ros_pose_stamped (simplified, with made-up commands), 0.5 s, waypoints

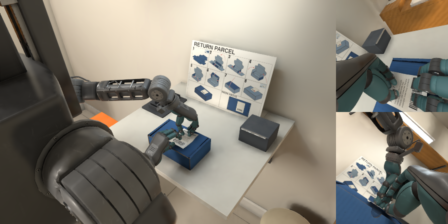R 434 15 918, 89 -4 -45, 45 2 89, 19, tips 15 30 124, 21 64 126, 4 64 125, -12 64 122. L 512 14 901, -6 6 -100, -69 72 9, 11, tips 15 -34 124, 21 -60 126, 4 -61 126, -13 -60 122. Base. Camera -43 -448 1525, 58 57 -58, 66 -74 -8
right_pose: {position: {x: 0.4342, y: 0.0148, z: 0.9182}, orientation: {x: 0.602, y: 0.603, z: 0.355, w: 0.385}}
right_gripper: {position: 0.0192}
right_thumb: {thumb_x: 0.0148, thumb_y: 0.0299, thumb_z: 0.1241}
right_index: {index_x: 0.0208, index_y: 0.0642, index_z: 0.1258}
right_middle: {middle_x: 0.0043, middle_y: 0.0641, middle_z: 0.1251}
right_ring: {ring_x: -0.0124, ring_y: 0.0642, ring_z: 0.1216}
left_pose: {position: {x: 0.5118, y: 0.0139, z: 0.9010}, orientation: {x: 0.375, y: -0.926, z: -0.042, w: 0.016}}
left_gripper: {position: 0.0112}
left_thumb: {thumb_x: 0.0150, thumb_y: -0.0340, thumb_z: 0.1241}
left_index: {index_x: 0.0209, index_y: -0.0597, index_z: 0.1258}
left_middle: {middle_x: 0.0039, middle_y: -0.0606, middle_z: 0.1256}
left_ring: {ring_x: -0.0127, ring_y: -0.0605, ring_z: 0.1220}
base: {forward: 0.0000, left: 0.0000, turn_left: 0.000}

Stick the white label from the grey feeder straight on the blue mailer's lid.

right_pose: {position: {x: 0.4047, y: -0.0492, z: 0.9346}, orientation: {x: 0.603, y: 0.610, z: 0.350, w: 0.377}}
right_gripper: {position: 0.0353}
right_thumb: {thumb_x: 0.0147, thumb_y: 0.0203, thumb_z: 0.1241}
right_index: {index_x: 0.0209, index_y: 0.0732, index_z: 0.1250}
right_middle: {middle_x: 0.0043, middle_y: 0.0733, middle_z: 0.1250}
right_ring: {ring_x: -0.0124, ring_y: 0.0732, ring_z: 0.1217}
left_pose: {position: {x: 0.4993, y: 0.0153, z: 0.8914}, orientation: {x: 0.379, y: -0.924, z: -0.049, w: 0.021}}
left_gripper: {position: 0.0207}
left_thumb: {thumb_x: 0.0148, thumb_y: -0.0341, thumb_z: 0.1243}
left_index: {index_x: 0.0210, index_y: -0.0729, index_z: 0.1282}
left_middle: {middle_x: 0.0038, middle_y: -0.0667, middle_z: 0.1286}
left_ring: {ring_x: -0.0127, ring_y: -0.0597, ring_z: 0.1220}
